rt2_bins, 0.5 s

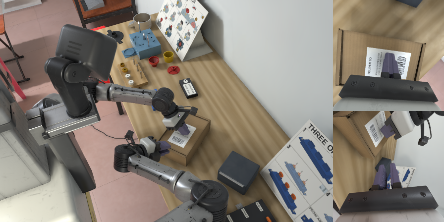R 370 167 174, 87 20 -46, 39 28 87, 12. L 489 258 95, 31 -43 -85, -81 -58 0, 0. Base. Camera 198 -435 1116, 20 62 -76, 92 -38 -7

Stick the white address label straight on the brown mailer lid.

0 128 128 128 128 128 128 221 111 116 121 128 128 128 255 128 128 128
